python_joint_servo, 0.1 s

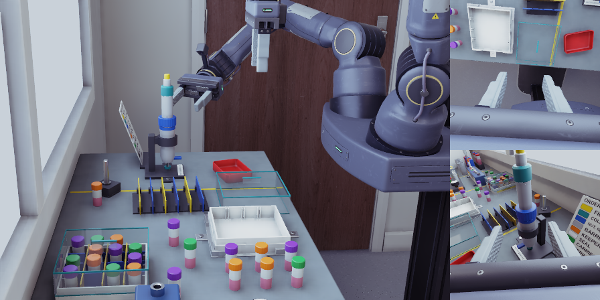R joints 56 64 55 108 38 16 -131, 532 -98 155, 48 84 -26, 87 -50 0, 64. L joints -21 10 -7 99 -19 77 20, 402 193 315, 0 0 -100, 0 -100 0, 50. Torso joints 541. Base. Camera 608 1309 528, -12 -94 -33, -99 12 3
right.servo_j([0.979, 1.110, 0.964, 1.893, 0.665, 0.283, -2.283])
right.gripper.move(0.064)
left.servo_j([-0.372, 0.175, -0.124, 1.737, -0.328, 1.336, 0.342])
left.gripper.move(0.050)
torso.move(0.541)
base.move(0.000, 0.000, 0.000)

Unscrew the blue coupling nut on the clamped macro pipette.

right.servo_j([0.901, 1.191, 0.968, 1.842, 0.656, 0.215, -2.295])
right.gripper.move(0.056)
